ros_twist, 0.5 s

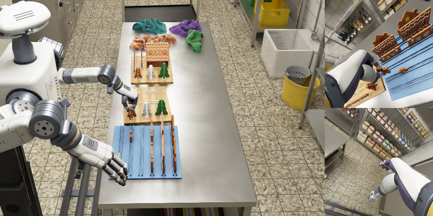R 365 -507 1430, 0 0 -100, 100 0 0, 96, tips 15 -12 123, 21 106 124, 4 106 125, -13 107 122, -28 104 102. L 384 345 1014, 0 -1 -100, -100 -5 0, 0, tips 15 -36 124, 16 -54 126, 7 -45 63, -10 -42 56, -22 -42 51. Base. Camera 511 -1254 2189, 1 81 -59, 100 -1 1

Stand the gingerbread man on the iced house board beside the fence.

right_twist: {linear: {x: 0.000, y: 0.000, z: 0.000}, angular: {x: 0.00, y: 0.00, z: 0.00}}
right_gripper: {position: 0.096}
right_thumb: {thumb_x: 0.000, thumb_y: 0.000, thumb_z: 0.000}
right_index: {index_x: 0.000, index_y: 0.000, index_z: 0.000}
right_middle: {middle_x: 0.000, middle_y: 0.000, middle_z: 0.000}
right_ring: {ring_x: 0.000, ring_y: 0.000, ring_z: 0.000}
right_little: {little_x: 0.000, little_y: 0.000, little_z: 0.000}
left_twist: {linear: {x: -0.003, y: 0.237, z: 0.017}, angular: {x: 0.01, y: -0.01, z: 0.04}}
left_gripper: {position: 0.000}
left_thumb: {thumb_x: 0.000, thumb_y: 0.000, thumb_z: 0.000}
left_index: {index_x: 0.000, index_y: 0.000, index_z: 0.000}
left_middle: {middle_x: 0.000, middle_y: 0.000, middle_z: 0.000}
left_ring: {ring_x: 0.000, ring_y: 0.000, ring_z: 0.000}
left_little: {little_x: 0.000, little_y: 0.000, little_z: 0.000}
cmd_vel: {linear: {x: 0.000, y: 0.000}, angular: {z: 0.000}}
